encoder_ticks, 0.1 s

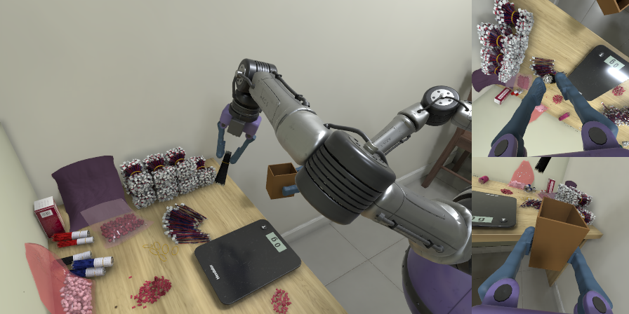R joints 98 -15 -119 79 -29 -25 -40, 462 320 61, 33 93 -17, 94 -34 0, 51. L joints -20 127 26 90 109 -85 -30, 486 496 210, 16 23 -96, -70 -66 -27, 19. Torso joints 26. Camera -54 796 649, 70 -42 -59, -50 -87 2
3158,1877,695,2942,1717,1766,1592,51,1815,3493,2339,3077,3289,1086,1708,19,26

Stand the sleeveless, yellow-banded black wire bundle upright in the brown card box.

3159,1877,695,2943,1718,1765,1592,49,1833,3483,2357,3123,3335,1104,1823,0,26
